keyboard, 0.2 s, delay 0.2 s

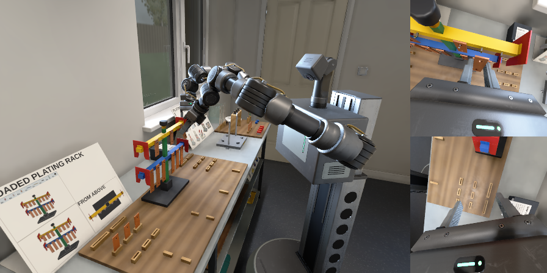R -76 404 1256, 2 92 -38, -100 -1 -7, 76. L -91 359 1021, -54 82 21, 36 0 93, 24. Base. Camera 654, 0 36 93, 100 -1 0

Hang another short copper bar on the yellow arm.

L> a7 f5 w2 x24
